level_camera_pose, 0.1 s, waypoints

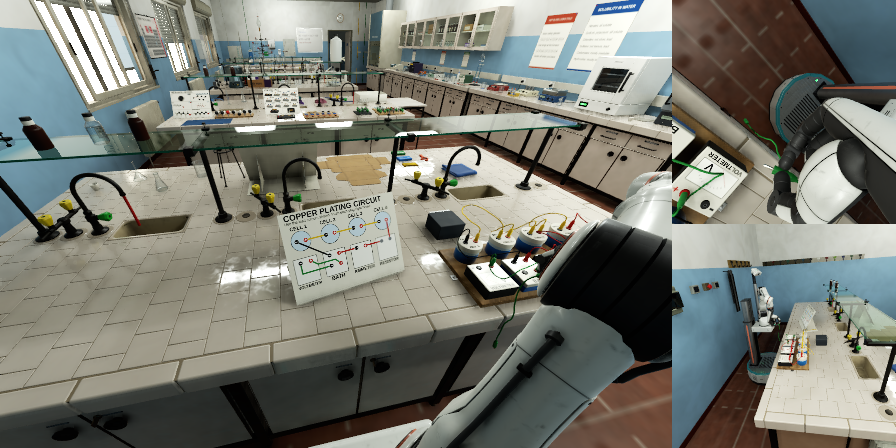R 532 497 451, -37 72 59, 9 66 -74, 0, tips 25 52 155, 27 76 157, 9 64 89, -14 61 79, -31 60 72. Base. Camera 1599, 0 58 81, 100 0 0
R633624363463572559509566426000t500500500i500500500m500500500r500500500l500500500 B500500500

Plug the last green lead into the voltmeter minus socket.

R631627370472555578455564438000t500508496i502492495m500500501l501500500 B500501500
